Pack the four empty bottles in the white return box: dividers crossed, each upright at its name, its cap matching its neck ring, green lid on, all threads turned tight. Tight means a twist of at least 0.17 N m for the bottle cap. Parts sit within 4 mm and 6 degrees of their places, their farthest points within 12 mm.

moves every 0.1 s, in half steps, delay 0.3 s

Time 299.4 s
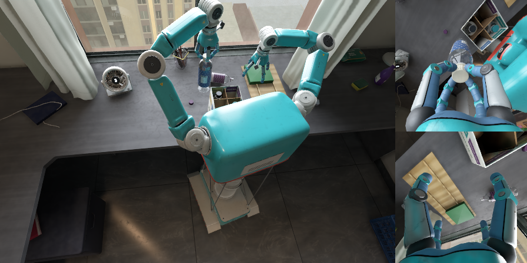C560 R586714466500600500465500594126t500429623i571500623m500570623r429500623e656676473 L518670440500600501600500502024t500517623i519500622m500480623r482500622e465642398

R498498499 L558526462500554500500t502475484i463498469m508537474r527497483e522508522
L543526472500542500500t502475484i463498469m508537474r527497483e516508520
L529522482500528500500t502475484i463498469m508537474r527497482e510506515
L516512488498514499500t502475484i463498469m508537474r527497482
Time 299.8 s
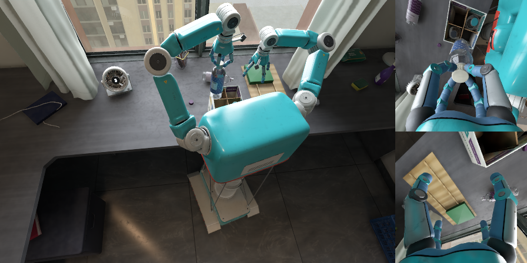C560 R586714465500600500465500594126t500429623i571500623m500570623r429500623e657676473 L533673431500600500590500457024t500517623i519500622m500480623r482500622e471642402

Lt502475484i463498469m508537474r527497483
Lt502475484i463498469m508537474r527497483
L498498499500500500500t502475484i463498469m508537474r527497483
Lt502475484i463498469m508537474r527497483
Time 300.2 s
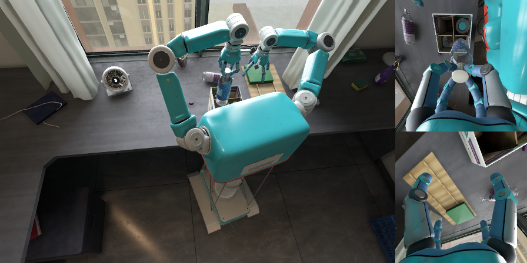C560 R586714465500600500465500594126t500429623i571500623m500570623r429500623e656676473 L540678427500600500578500437024t500517623i519500622m500480623r482500622e474643405

Lt502475484i463498469m508537474r527497483
L499500497t502475484i463498469m508537474r527497483
L499504497500502500500t502475484i463498469m508537474r527497483
L497506496t502475484i463498469m508537474r527497483
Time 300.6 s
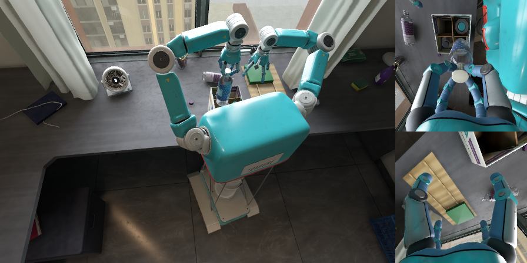C560 R586714466500600500465500594126t500429623i571500623m500570623r429500623e656676473 L540678427500600500577500437024t500517623i519500622m500480623r482500622e474643405

L497508496t502475484i463498469m508537474r527497483
L497508496t502475484i463498469m508537474r527497483
L499506497500502500500t502475484i463498469m508537474r527497483
L499506497t502475484i463498469m508537474r527497483
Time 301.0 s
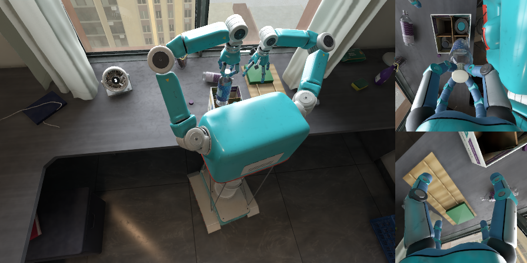C560 R586714466500600500465500594126t500429623i571500623m500570623r429500623e656676473 L539679427500600500577500436024t500517623i519500622m500480623r482500622e473644405

L499508497t502475484i463498469m508537474r527497483
L501508498t502475484i463498469m508537474r527497483
L501508498t502475484i463498469m508537474r527497483
L501508498t502475484i463498469m508537474r527497483
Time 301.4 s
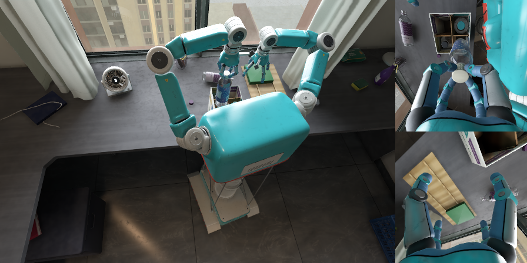C560 R586714466500600500465500594126t500429623i571500623m500570623r429500623e656676473 L539681427500600500576500435024t500517623i519500622m500480623r482500622e472644406

L501508498t502475484i463498469m508537474r527497483
L501506498t502475484i463498469m508537474r527497483
L501506498t502475484i463498469m508537474r527497483
L501504498t502475484i463498469m508537474r527497483
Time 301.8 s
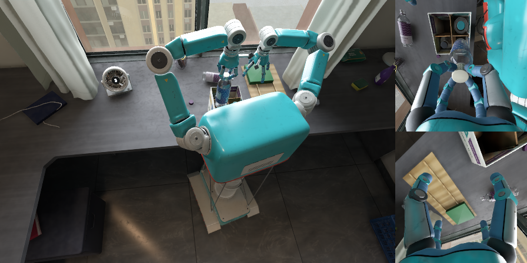C560 R586714466500600500465500594126t500429623i571500623m500570623r429500623e656676473 L539683427500600499576500435024t500517623i519500622m500480623r482500622e472645406

Lt502475484i463498469m508537474r527497483
Lt502475484i463498469m508537474r527497483
Lt502475484i463498469m508537474r527497483
Lt502475484i463498469m508537474r527497483
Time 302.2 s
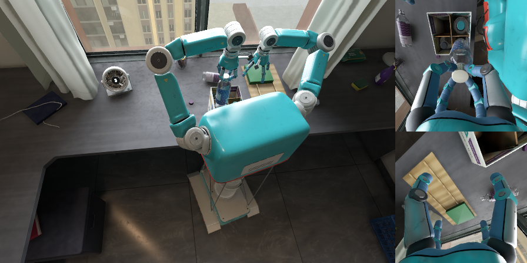C560 R586714466500600500465500594126t500429623i571500623m500570623r429500623e656676473 L539685427500600499576500435024t500517623i519500622m500480623r482500622e471646407

Lt502475484i463498469m508537474r527497483
L501506498t502475484i463498469m508537474r527497483
L501518498t502475484i463498469m508537474r527497483
L501538498t502475484i463498469m508537474r527497483
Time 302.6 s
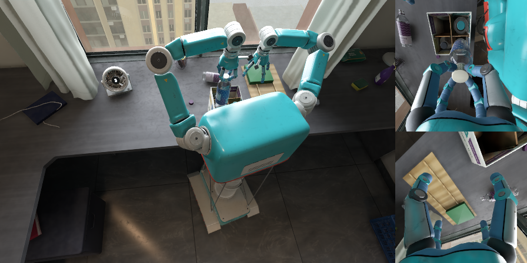C560 R586714466500600500465500594126t500429623i571500623m500570623r429500623e656676473 L539685427500600499576500435024t500517623i519500622m500480623r482500622e471646407

L500558500499500502500t502475484i463498469m508537474r526497483
L500574500t502475484i463498469m508537474r526497483e493522517
L503580499t502475484i463498469m508536474r526497483e495524518
L503582499t502475484i463498469m508536475r527497483e495528520
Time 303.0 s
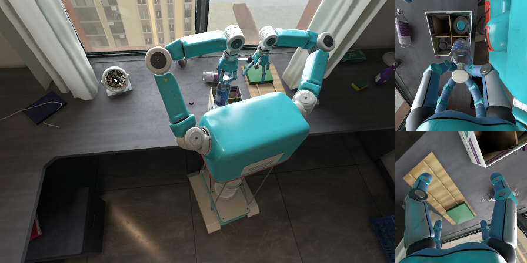C560 R586714465500600500465500594126t500429623i571500623m500570623r429500623e656676473 L539690427500600500576500435024t500517623i519500622m500480623r482500622e470648408

L502582501t502475484i463498468m508536475r528497482
L502582501500500500500t502477486i465498470m508536475r528497483
L503582499t502482490i471497479m507530482r522497488
L501576498t502483491i472497480m507529483r522497489
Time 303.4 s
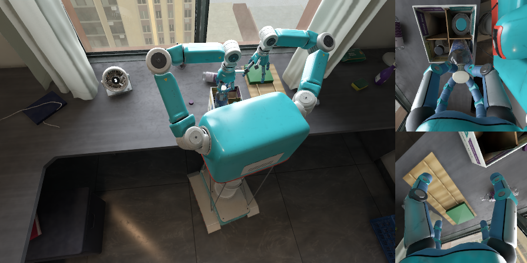C560 R586714465500600500465500594126t500429623i571500623m500570623r429500623e656676473 L539707427499600499576500435024t500517623i517500621m500480623r480500623e469653412

L500566500t502483491i469497478m507529483r522497489
L500550500t502482490i469497477m507529483r522497488
L501536498t502482491i470497478m507529483r523497488
L501526498t502482491i470497478m507529483r523497488e510506506
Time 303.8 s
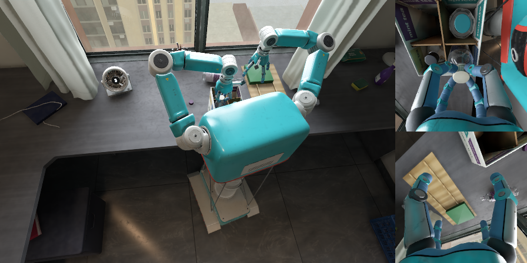C560 R586714466500600500465500594126t500429623i571500623m500570623r429500623e656676473 L539725427499600499576500435024t500518623i517500621m500480623r480500623e469661418

L501520498t502482490i470497478m506529483r523497487e507504504
L501510498t502482490i470497478m506529483r523497487
Lt502482490i470497479m506529483r523497487
Lt502482490i470497479m506529483r523497487
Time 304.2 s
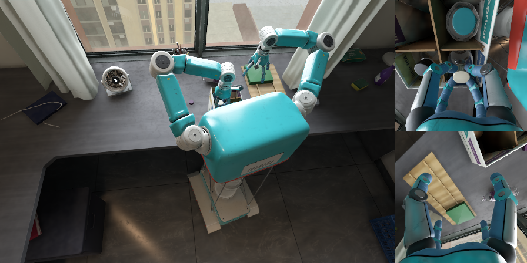C560 R586714466500600500465500594126t500429623i571500623m500570623r429500623e656676473 L539735427499600498576500435024t500518623i517500621m500480623r480500623e470665420

Lt502482490i471497479m506529483r524497487
Lt502482490i471497479m506529483r524497487
L501500498t502482490i471497479m506529483r524497486
L501504498t501482490i471497479m506529483r524497486
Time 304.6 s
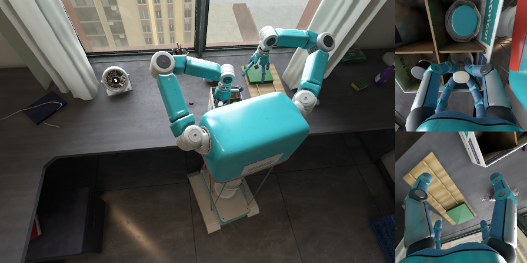C560 R586714466500600500465500594126t500429623i571500623m500570623r429500623e656676473 L539737427499600499576500435024t500518623i517500621m500480623r480500623e470666421

L501506498t501482490i471497480m506529483r524497486
L501508498t501482490i471497480m506529483r524497486
L499508497t501482490i471497480m506529483r524497486
L499508497t501482490i471497480m506529483r524497486
L501498498t501480489i470497479m505531481r526497484
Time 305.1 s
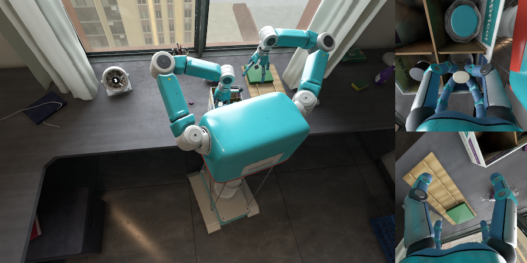C560 R586714466500600500465500594126t500429623i571500623m500570623r429500623e656676473 L540738427499600499576500435024t500518623i517500621m500480623r480500623e470666421

Lt501478487i468497476m505534478r529497481
Lt501478487i468497476m505534478r530497481
Lt501478487i468497476m505534478r530497481
Lt501478487i468497476m505534478r530497481
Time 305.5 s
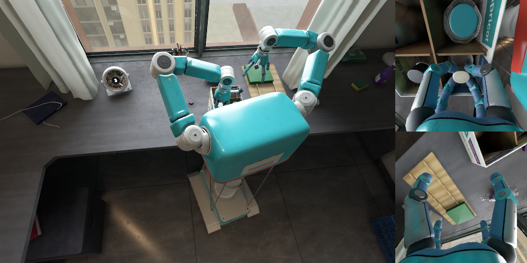C560 R586714466500600500465500594126t500429623i571500623m500570623r429500623e656676473 L540739427499600499576500435024t500518623i517500621m500480623r480500623e470667421

Lt501478487i468497477m505534478r530497481
Lt501480489i471498480m502531481r527498483
L501498498499500502500t501491496i485499493m502515494r513499494
Lt500501500i500500501m500500501r500500501
Lt500502500i501500500m500499500r498500500
Lt500503500i502500500m500498500r497500500
Li501500499m500498499
Li501500499
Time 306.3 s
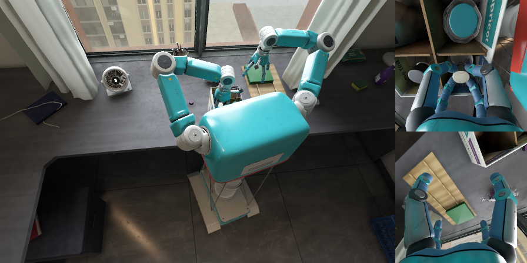C560 R586714466500600500465500594126t500429623i571500623m500570623r429500623e656676473 L540739427498600498576500435026t500519623i518500622m500479624r480500623e471667421

hold
Lr498500500
Li499500500
hold
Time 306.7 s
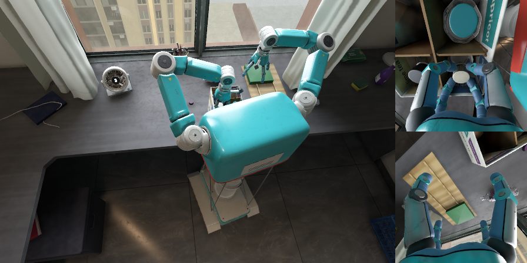C560 R586714466500600500465500594126t500429623i571500623m500570623r429500623e656676473 L540739427498600498576500435031t500521623i520500622m500477623r477500623e471667422

hold
hold
hold
L498498499t500504500i503500501m500498500r496500500
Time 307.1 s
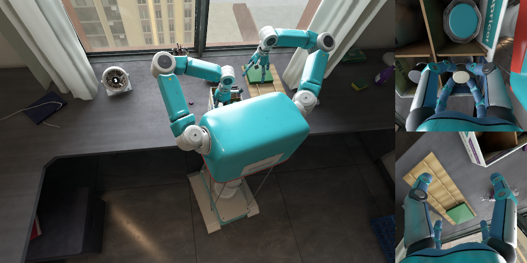C560 R586714466500600500465500594126t500429623i571500623m500570623r429500623e656676473 L540739427498600498576500435032t500522623i520500621m500477623r477500623e471667422

Li504500501r495500500
Li505500501r495500500
Li504500501r495500500
hold
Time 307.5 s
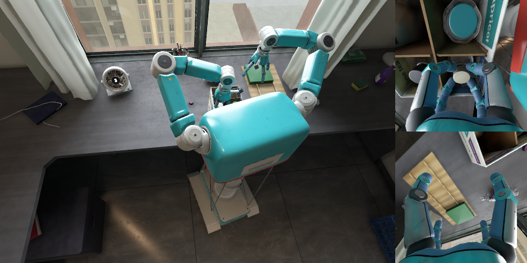C560 R586714466500600500465500594126t500429623i571500623m500570623r429500623e656676473 L540739427498600498576500435033t500522623i520500621m500476623r476500623e471667422

hold
L501498498i502500501r498500501
Lr499500501
Li502500501
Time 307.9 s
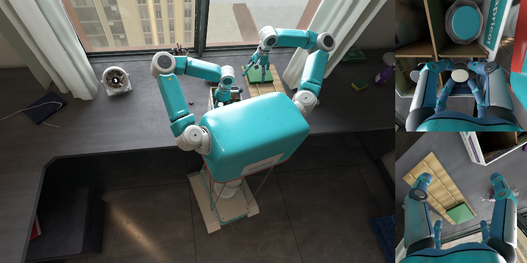C560 R586714466500600500465500594126t500429623i571500623m500570623r429500623e656676473 L539739427498600498576500435037t500525623i524500623m500475623r472500623e471667421

Li502500501r501500501
hold
Li502500500
Lr503500499
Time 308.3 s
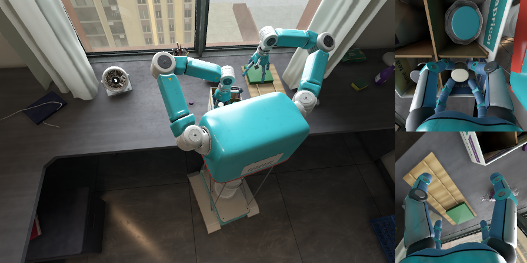C560 R586714465500600500465500594126t500429623i571500623m500570623r429500623e656676473 L540739427498600498576500435037t500525623i525500623m500475623r471500623e471667422

L501496498
L501488498
L500478500
L500468500i499500500r501500500
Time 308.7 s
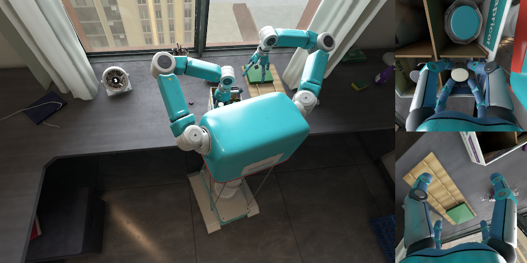C560 R586714465500600500465500594126t500429623i571500623m500570623r429500623e656676473 L540739427498600498576500435037t500525623i525500623m500475623r472500624e471667421

L501458498i499500500
L501446498
L501444498
L501456498
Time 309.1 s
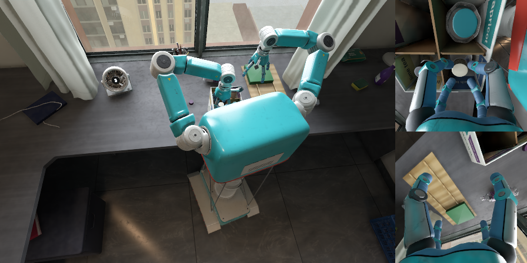C560 R586714466500600500465500594126t500429623i571500623m500570623r429500623e656676473 L539735427499600498576500435037t500525623i527500623m500475623r474500623e470665420

L501472498
L501486498
L501494498
hold
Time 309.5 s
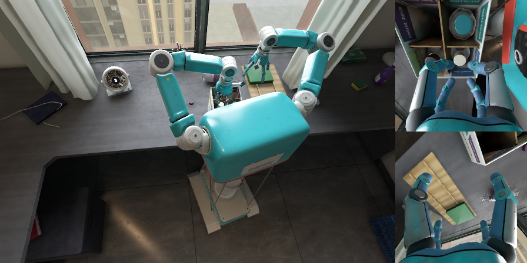C560 R586714465500600500465500594126t500429623i571500623m500570623r429500623e656676473 L540725427498600498576500435037t500525623i526500623m500475623r474500623e470661418

hold
L501506498i499500500
L500516500501502498500
L501530503504504497500
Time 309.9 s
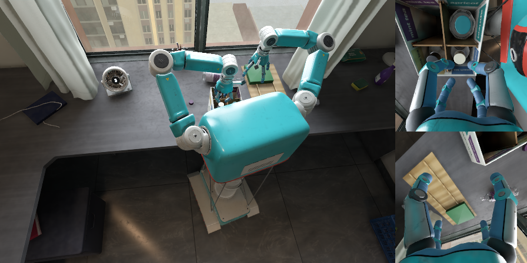C560 R586714466500600500465500594126t500429623i571500623m500570623r429500623e656676473 L540723427498600498576500435037t500525623i526500623m500475623r474500623e470660417

L503540504e501514510
L502538501501502498500
L501530498
L501522498
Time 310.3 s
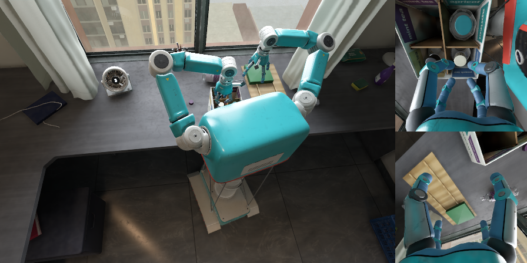C560 R586714466500600500465500594126t500429623i571500623m500570623r429500623e656676473 L540727428499600499575500434037t500525623i525500623m500475623r474500623e469662418

L500516500
hold
L501500498
hold
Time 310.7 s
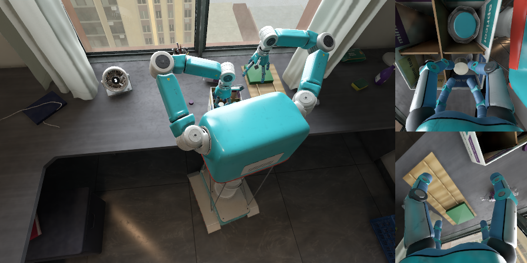C560 R586714466500600500465500594126t500429623i571500623m500570623r429500623e656676473 L540734428500600500575500434038t500525623i525500623m500475623r474500623e470665420

hold
L501498498
L501500498
L501504498
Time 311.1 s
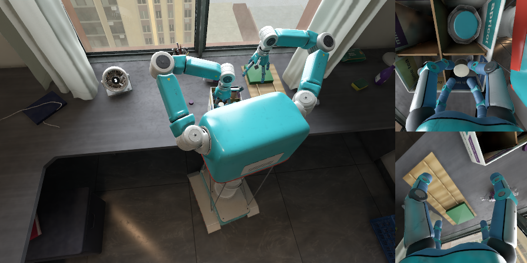C560 R586714466500600500465500594126t500429623i571500623m500570623r429500623e656676473 L540736428500600500575500433038t500525623i525500623m500475623r474500623e470666421

L501506498
L499508497
L499508497
L501506498
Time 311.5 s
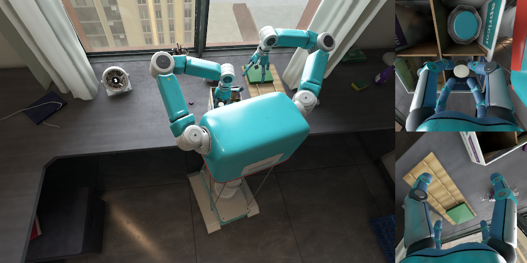C560 R586714466500600500465500594126t500429623i571500623m500570623r429500623e656676473 L540736428500600500575500433038t500525623i525500623m500475623r474500623e470666421

L500504500
L500502500
L500496500
hold
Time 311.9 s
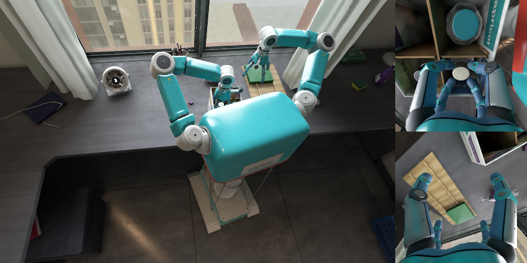C560 R586714465500600500465500594126t500429623i571500623m500570623r429500623e656676473 L540738428500600500575500433037t500525623i525500623m500475623r474500623e470667421

hold
hold
hold
hold
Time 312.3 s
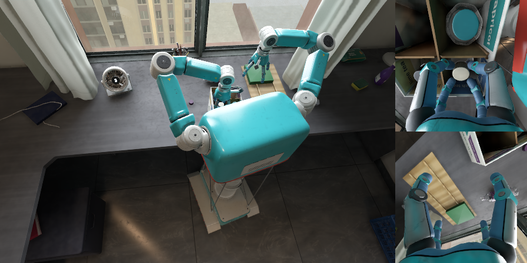C560 R586714466500600500465500594126t500429623i571500623m500570623r429500623e656676473 L540738428500600500575500433037t500525623i525500623m500475623r474500623e470667421

Lt500497499i496500499m500503499r503500499
Lt500490496i487500495m500513495r513500495
L501500498t500483492i477500488m500523489r523500489
Lt500484493i478500488m500522489r522500489
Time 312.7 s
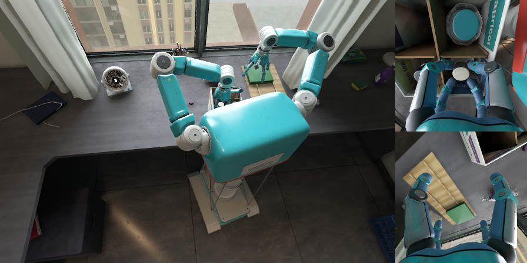C560 R586714466500600500465500594126t500429623i571500623m500570623r429500623e656676473 L540738428500600500575500434037t500525623i525500623m500475623r474500623e470667421

L501500498t500491496i487500494m500513494r513500494
Lt500495498i493500497m500508497r509500497
Lt500496499i494500499m500506498r507500498
Lt500497499i496500499m500505498r505500498
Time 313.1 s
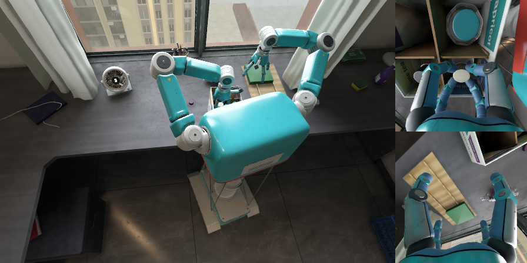C560 R586714466500600500465500594126t500429623i571500623m500570623r429500623e656676473 L540738428500600500575500434025t500520621i518500620m500481621r480500621e470668421

hold
Lt500497499i496500499m500504499r504500499
Lt500498499i498500499m500503499r503500499
Lt500495498i493500497m500508497r508500497
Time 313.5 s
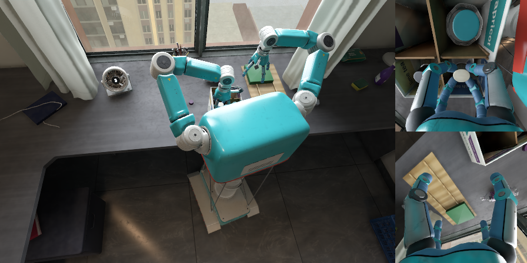C560 R586714466500600500465500594126t500429623i571500623m500570623r429500623e656676473 L540738428500600500575500433027t500521622i519500622m500481621r480500621e470668421

Lt500489495i485500493m500515493r516500493
Lt500487494i482500491m500518491r519500491
hold
hold
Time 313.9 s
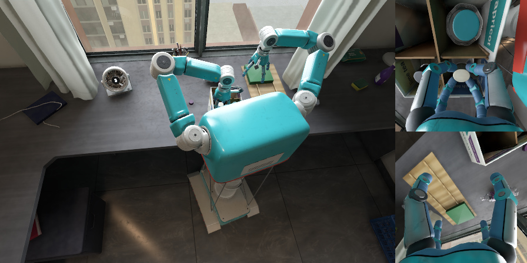C560 R586714466500600500465500594126t500429623i571500623m500570623r429500623e656676473 L540738428500600500575500433027t500521622i519500622m500480621r479500622e470668421

L501494498
L499490497
L498490499499500502500
L497494498
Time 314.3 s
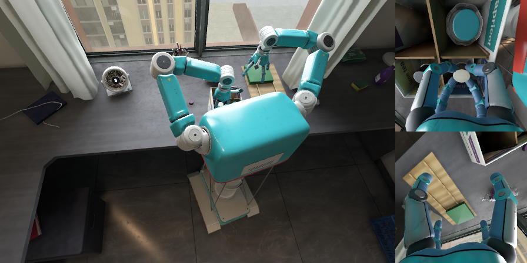C560 R586714466500600500465500594126t500429623i571500623m500570623r429500623e656676473 L540739428500600500575500433025t500520622i518500621m500481621r480500621e470668421

L499498497497500501500
hold
hold
hold
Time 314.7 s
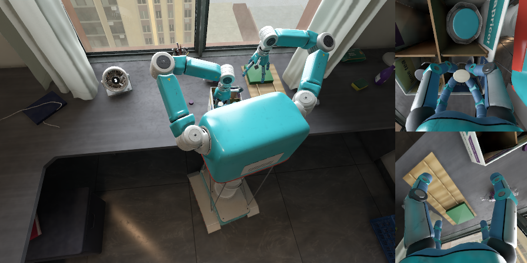C560 R586714466500600500465500594126t500429623i571500623m500570623r429500623e656676473 L540737428499600499575500433025t500520622i518500621m500481621r480500621e470667421

hold
L499500497
L501504498
L501506498
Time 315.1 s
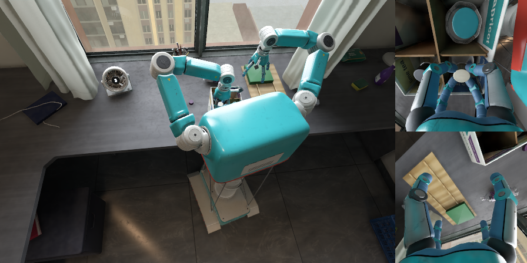C560 R586714466500600500465500594126t500429623i571500623m500570623r429500623e656676473 L540738428499600498575499433025t500520622i518500621m500481621r480500621e470667421

L501506498
L501498498
hold
L500498500
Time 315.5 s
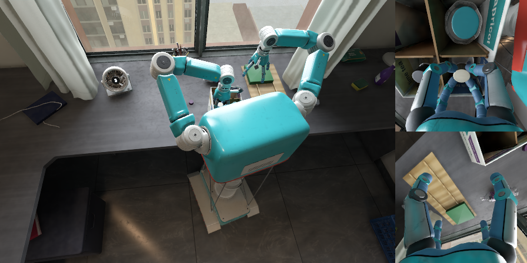C560 R586714466500600500465500594126t500429623i571500623m500570623r429500623e656676473 L540739428499600498575499433025t500520622i518500621m500481621r480500621e470668422

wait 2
Li485500492m499517491r519500490
Lt500489495i485500493m499516492r518500491
Lt500495498i493500497m499508497r509500496
Lt500501500i500500501m500500501r500500501
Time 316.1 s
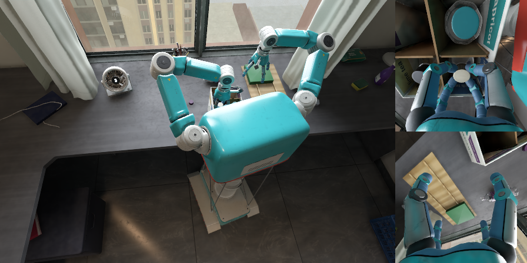C560 R586714466500600500465500594126t500429623i571500623m500570623r429500623e656676473 L540739428499600498575499433025t500520621i518500621m500481621r480500621e470668422

Li500500499m500499500r499500500
Li499500500m500500499r501500500
Li499500499m500501499r501500499
Lt500499500
Lt500498500
Lm500502500r502500500
Lt500498499i498500499
Lr503500499
Lm500502499r502500499
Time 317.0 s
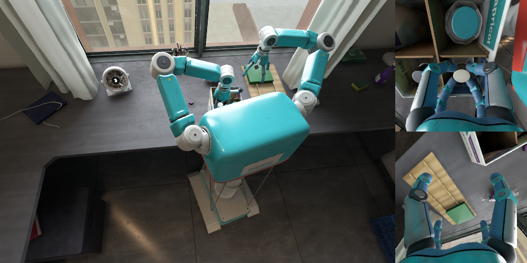C560 R586714465500600500465500594126t500429623i571500623m500570623r429500623e656676473 L540739428499600498575499433028t500521622i519500621m500480622r478500622e470668422

Lt500500499i500500499m500500499r500500499
Lt500501499
hold
Li500500501
Li500500501
Lt500500501
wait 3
Lm500499500r499500500
Lt500502500i502500500m500497500r497500500
L502498501
Li504500500m500498501
Lt500501500m500498501r499500501
Lm500498501
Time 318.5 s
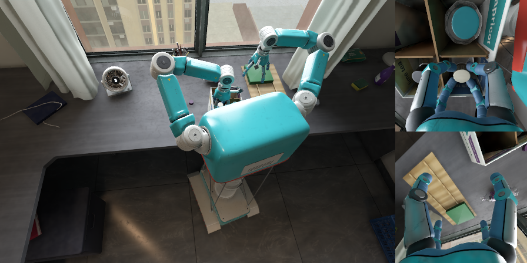C560 R586714466500600500465500594126t500429623i571500623m500570623r429500623e656676473 L540739428499600498575499433031t500523622i520500622m500479621r477500621e470668422

Lm500498501
Li502500501m500498501
Lm500498501
Li502500501
L501498498499500502500i502500500
Li502500500
hold
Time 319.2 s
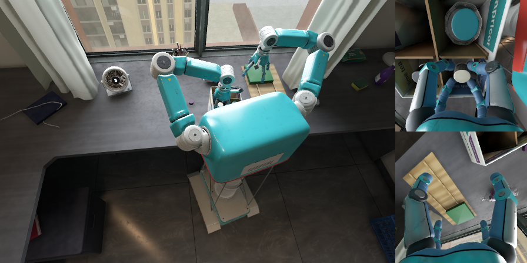C560 R586714465500600500465500594126t500429623i571500623m500570623r429500623e656676473 L540739428499600498575499433036t500525622i524500622m500476622r475500622e470668422

Lm500500499
L500490500
L500482500
L501470498t500501500
L499460497t500502501i501500501m500499501r499500501
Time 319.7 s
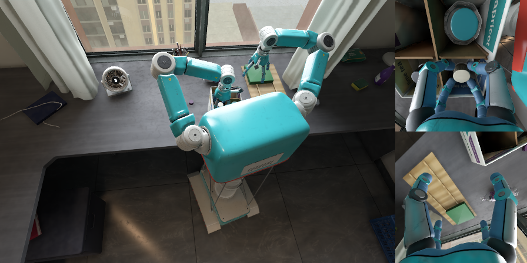C560 R586714465500600500465500594126t500429623i571500623m500570623r429500623e656676473 L540739428499600498575500433036t500525622i524500622m500475622r475500622e471668422

L499448497t500502501i502500501m500498501r498500501
L499442497t500502501
L502452497m500498501
L501468498r499500500
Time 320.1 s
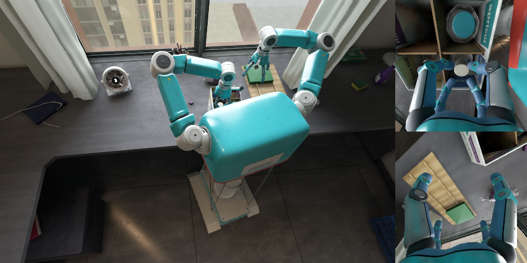C560 R586714466500600500465500594126t500429623i571500623m500570623r429500623e656676473 L540733428499600498575499433037t500525622i526500622m500475622r475500622e470665420

L501484498t500501500
hold
hold
L499504497t500497500i498500500m500503500r503500500
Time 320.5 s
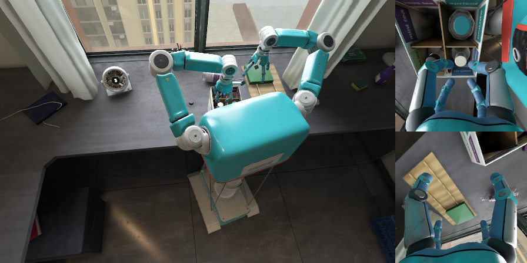C560 R586714465500600500465500594126t500429623i571500623m500570623r429500623e656676473 L540723428499600498575500433041t500527623i527500623m500473623r473500623e470661418

L499512497503502499500t500496499i494500498m500506498r506500498
L498522499t500498500i498500500m500502500r502500500
L498530499503502499500t500495499i493500498m500508498r507500498
L498532499504502497500t500501501i502500501m500499501r499500501
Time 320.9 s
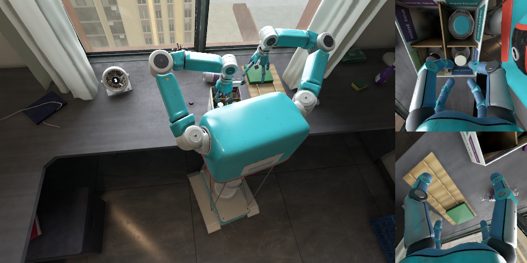C560 R586714466500600500465500594126t500429623i571500623m500570623r429500623e656676473 L539724428499600498575500433039t500526623i526500623m500474623r474500623e469661418

L498530499t500501501i501500501e495510504
L498524499
L499520497
L501516498
